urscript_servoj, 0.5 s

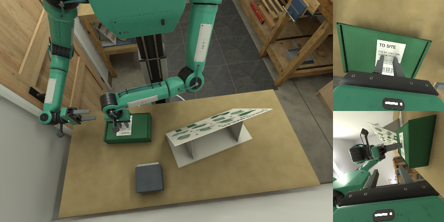R joints -22 31 13 86 122 -99 -19, 308 -348 144, 7 100 -1, 0 -1 -100, 60. L joints 30 -9 -76 81 24 -96 72, 365 -196 85, 5 -1 -100, -10 -99 0, 26. Torso joints 924. Base. Camera 732 31 876, -46 1 -89, 13 99 -6
servoj([-0.3843, 0.5391, 0.2232, 1.4941, 2.1240, -1.7316, -0.3371]) # right
rq_move(117) # right
servoj([0.5181, -0.1600, -1.3265, 1.4205, 0.4187, -1.6756, 1.2558]) # left
rq_move(194) # left
set_torso([0.924])
set_base([0.000, 0.000, 0.0000])

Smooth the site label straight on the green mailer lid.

servoj([-0.3826, 0.5409, 0.2246, 1.4922, 2.1278, -1.7353, -0.3354]) # right
servoj([0.5143, -0.1596, -1.3251, 1.4302, 0.4163, -1.6841, 1.2577]) # left
set_base([0.000, 0.000, 0.0001])
